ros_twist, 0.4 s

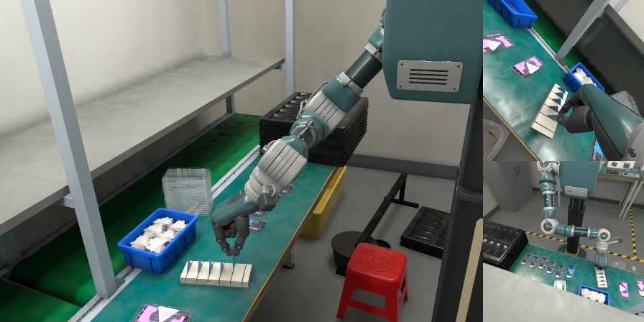R 357 275 66, 0 0 -100, 96 27 0, 0, tips 15 42 124, 16 54 125, 7 44 65, -10 41 58, -21 41 53. Base. Camera 9 900 598, 41 -81 -42, -90 -42 -6

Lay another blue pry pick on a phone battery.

twist: {linear: {x: 0.071, y: -0.192, z: 0.021}, angular: {x: -0.06, y: 0.34, z: -0.20}}
gripper: {position: 0.000}
thumb: {thumb_x: 0.000, thumb_y: 0.000, thumb_z: 0.000}
index: {index_x: 0.000, index_y: 0.000, index_z: 0.000}
middle: {middle_x: 0.000, middle_y: 0.000, middle_z: 0.000}
ring: {ring_x: 0.000, ring_y: 0.000, ring_z: 0.000}
little: {little_x: 0.000, little_y: 0.000, little_z: 0.000}
cmd_vel: {linear: {x: 0.000, y: 0.000}, angular: {z: 0.000}}
